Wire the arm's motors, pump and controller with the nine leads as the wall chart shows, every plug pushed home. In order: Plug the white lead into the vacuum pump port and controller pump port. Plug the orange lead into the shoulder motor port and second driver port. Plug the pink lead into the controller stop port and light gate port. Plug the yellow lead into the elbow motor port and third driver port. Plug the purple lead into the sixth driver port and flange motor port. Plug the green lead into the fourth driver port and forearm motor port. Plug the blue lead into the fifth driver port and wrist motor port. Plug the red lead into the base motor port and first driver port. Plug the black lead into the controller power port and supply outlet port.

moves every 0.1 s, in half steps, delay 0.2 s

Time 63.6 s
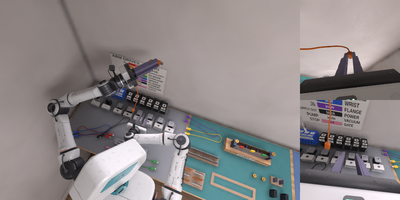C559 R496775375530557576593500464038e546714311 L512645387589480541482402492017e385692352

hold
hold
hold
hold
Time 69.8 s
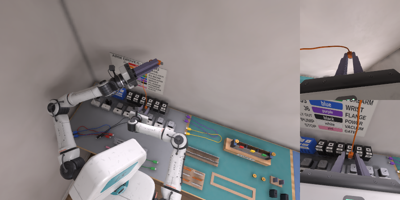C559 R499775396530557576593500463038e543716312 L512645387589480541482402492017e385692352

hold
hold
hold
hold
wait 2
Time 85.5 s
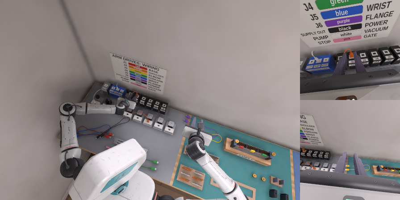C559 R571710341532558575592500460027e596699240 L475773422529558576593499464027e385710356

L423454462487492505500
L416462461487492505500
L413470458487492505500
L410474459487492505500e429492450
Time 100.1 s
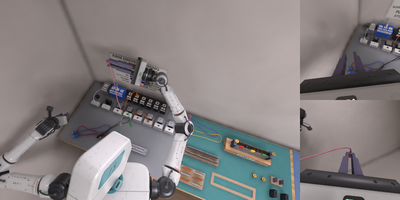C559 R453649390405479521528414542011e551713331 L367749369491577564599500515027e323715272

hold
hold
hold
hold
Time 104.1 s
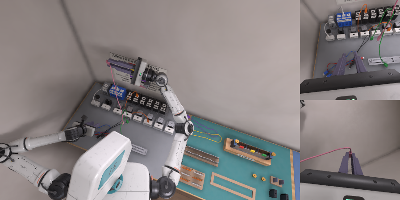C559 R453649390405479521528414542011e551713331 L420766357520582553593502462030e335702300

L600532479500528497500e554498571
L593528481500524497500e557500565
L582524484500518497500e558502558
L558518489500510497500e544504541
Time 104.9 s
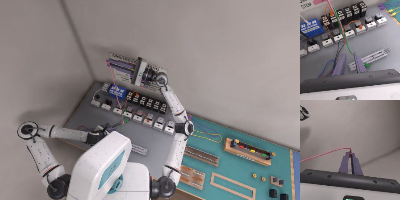C559 R453649390405479521528414542011e551713331 L451776350535582546580500440030e355701323

hold
hold
L506516511501500501500
L512532519
L515536522
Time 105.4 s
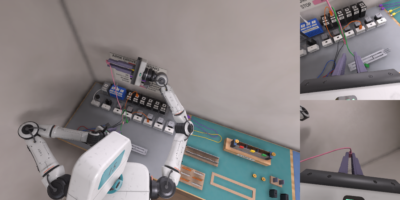C559 R453649390405479521528414542011e551713331 L451776351535582546580500440030e355702324

L513532518
L510524512
L506516508
L503508506
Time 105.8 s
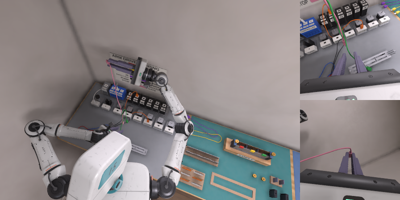C559 R453649390405479521528414542011e551713331 L454784355534582546580500440030e359707327

hold
hold
L499500499500500500470
hold
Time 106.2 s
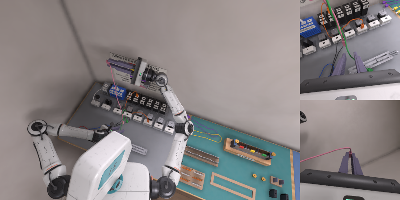C559 R453649390405479521528414542011e551713331 L455785356534582546580500440030e360708328

L500500500
hold
hold
hold
hold
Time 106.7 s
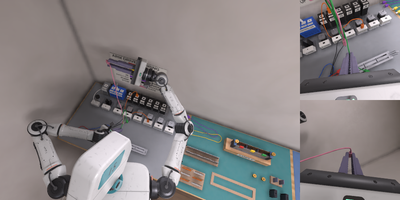C559 R453649390405479521528414542011e551713331 L454785356534582546580500440003e359708328

hold
R500498500
R500490500 L504504498e510494504
R500478500 L510508498e514498508
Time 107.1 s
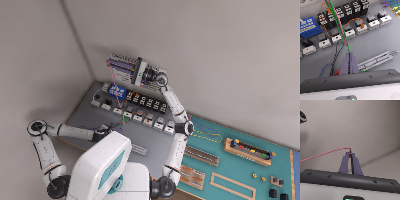C559 R453649390405479521528414542011e551713331 L454785356534582546580500440003e359708328

R500460500 L517514497
R499446499 L521520495
R499434499 L527526495
R500426500 L530528495
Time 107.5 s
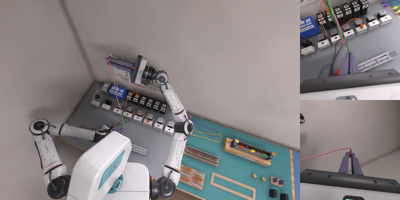C559 R453642390404479521528414542011e548707332 L457788355534582546580500440003e364709330

R501422501 L532530495
R500424500 L531530494
R500430500 L528528494
R500440500 L524522495e531514510
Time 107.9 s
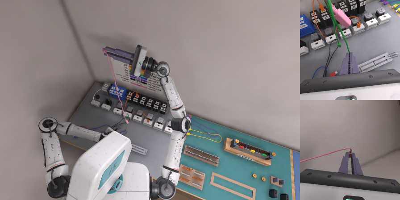C559 R453626390404479520528414542011e540693330 L464794354534582546580500440003e371715334

R500456500 L518516498
R500470503 L513510498
R500486503
R500496500
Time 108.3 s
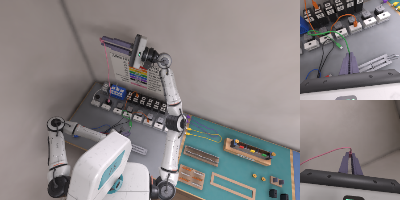C559 R453615390404479521528414542011e533683327 L469798353534582546580500440003e377718336

L500500500
hold
hold
hold
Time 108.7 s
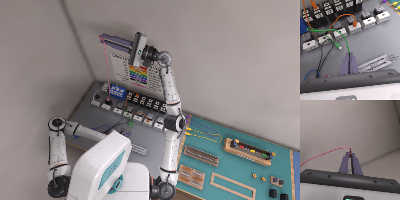C559 R453613390405479521528414542011e533683327 L469799353534582546580500440003e377718336

hold
hold
hold
hold
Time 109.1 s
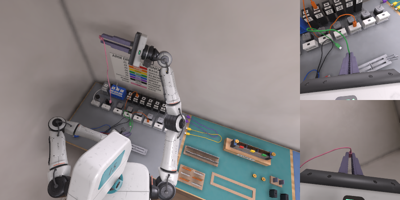C559 R453614390405479521528414542011e533683327 L469799353534582546580500440003e377718336

hold
hold
hold
hold
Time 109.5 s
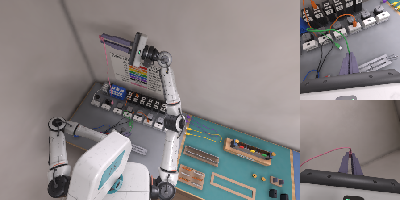C559 R453614390405479521528414542011e533683327 L469799353534582546580500440003e377718336

hold
hold
hold
hold
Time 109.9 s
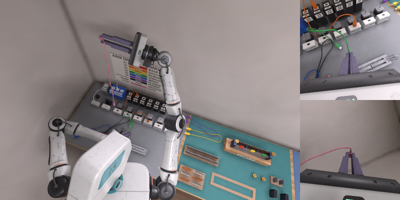C559 R453614390405479521528414542011e533683327 L469799353534582546580500440003e377718336

hold
hold
hold
hold
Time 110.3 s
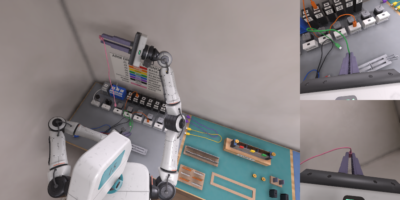C559 R453614390405479521528414542011e533683327 L469799353534582546580500440003e377718336

hold
hold
hold
hold
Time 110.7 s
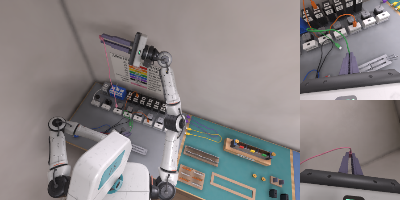C559 R453614390405479521528414542011e533683327 L469799353534582546580500440003e377718336

hold
hold
hold
hold
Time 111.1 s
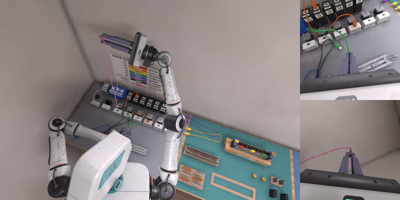C559 R453614390405479521528414542011e533683327 L469799353534582546580500440003e377718336

hold
hold
hold
hold
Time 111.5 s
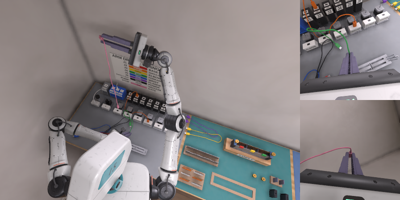C559 R453614390405479521528414542011e533683327 L469799353534582546580500440003e377718336

hold
hold
hold
hold
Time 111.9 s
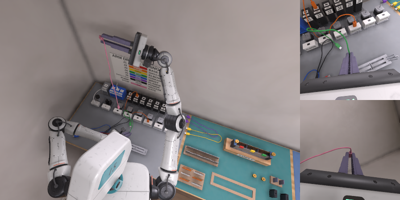C559 R453614390405479521528414542011e533683327 L469799353534582546580500440003e377718336

hold
hold
hold
hold
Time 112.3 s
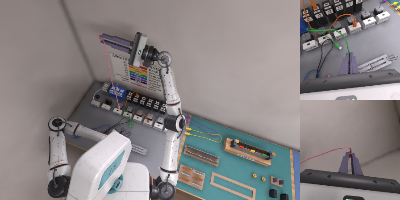C559 R453614390405479521528414542011e533683327 L469799353534582546580500440003e377718336

hold
hold
hold
hold
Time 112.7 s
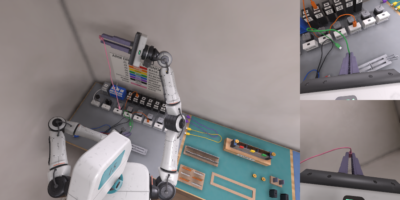C559 R453614390405479521528414542011e533683327 L469799353534582546580500440003e377718336

hold
hold
hold
hold
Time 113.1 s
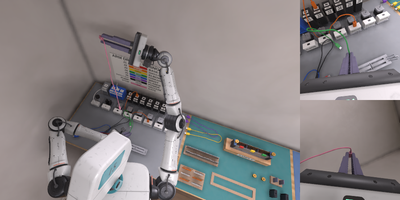C559 R453614390405479521528414542011e533683327 L469799353534582546580500440003e377718336

hold
hold
hold
hold
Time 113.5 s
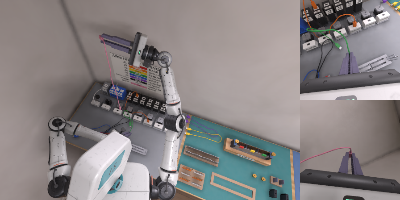C559 R453614390405479521528414542011e533683327 L469799353534582546580500440003e377718336

hold
hold
hold
L513508493
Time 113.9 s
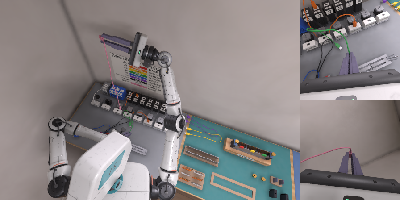C559 R453614390405479521528414542011e533683327 L469799353534582546580500440003e377718336

L526516484
L542526473
L556532465e567534514
L560536460e575536511
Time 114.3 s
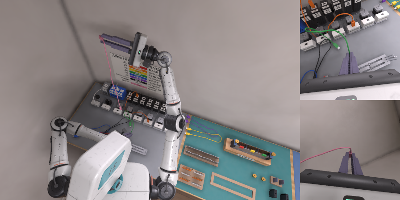C559 R453614390405479521528414542011e533683327 L474802350534582546580500440003e383722338

L558536462e572538505
L546530469
L531520479499500499521
L515510490
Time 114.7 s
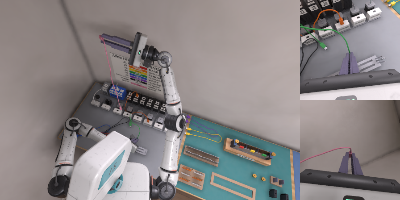C559 R453614390405479521528414542011e533683327 L486809343534582546580500440003e398730339

hold
hold
hold
hold
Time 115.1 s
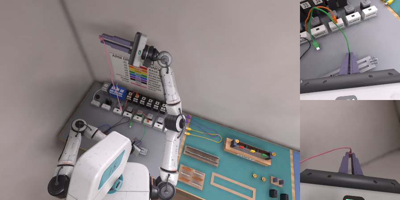C559 R453614390405479521528414542011e533683327 L488811341534582546580500440023e400732339

hold
hold
hold
hold
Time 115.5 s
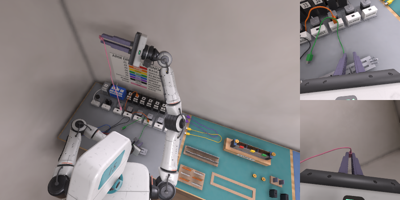C559 R453614390405479521528414542011e533683327 L488811341534582546580500440024e400731339

hold
hold
hold
L500482500500500500508
L497458503
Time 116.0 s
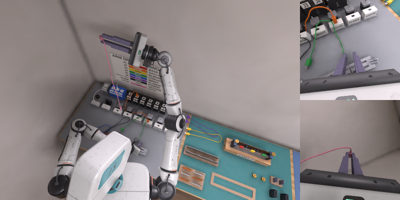C559 R453614390405479521528414542011e533683327 L488811341534582546580500440024e400731339

L487432507501502499500e480452503
L478414515504502498500e460440504
L467410524507504496500e440438496
L456412529508504491500e423440488
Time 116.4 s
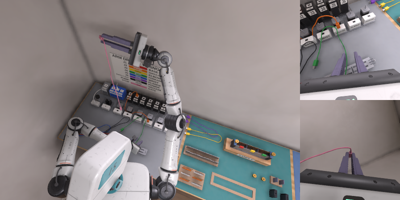C559 R453613390405479521528414542011e533683327 L485794343536580547579500439032e395722340

L451416534510506490500e406448480
L447418535511508491500
L446420537512508490500
L444422538514506488500
